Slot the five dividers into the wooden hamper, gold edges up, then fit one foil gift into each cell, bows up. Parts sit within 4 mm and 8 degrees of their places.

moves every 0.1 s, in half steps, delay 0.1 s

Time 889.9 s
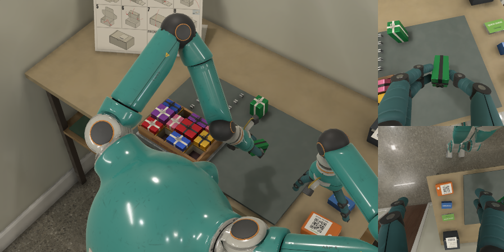C551 R566839459500600501429499570126t500425646i512574647m488574647e589788388 L529877534540585534557505418026t500521645i512478647m488478647e477767547

L505488505473502539500e477516529
L504490505474502540500e484540540
L502490508472504543500
L502494506469504544500
L502494506470502542500
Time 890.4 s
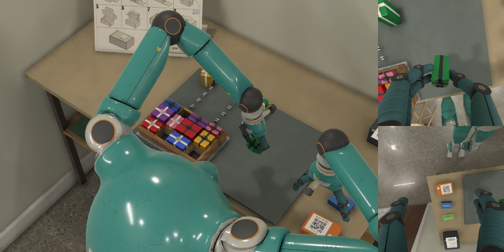C551 R566839459500600501429499570126t500425646i512574647m488574647e589788388 L530874535506599510553505416026t500521645i512478647m488478647e472772554

L500498506475502538500
L500500508478502533500
L502504508481502528500
L502506506484500523500
L501508504486500518500
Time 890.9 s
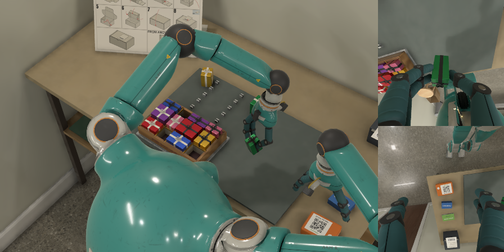C551 R566839459500600501429499570126t500425646i512574647m488574647e589788388 L530873536473595487551502414026t500521645i512478647m488478647e479786555

L501508504490500515500
L501508502492500515500
L501504502493500512500
L501504502494500508500
L500504500497500505500
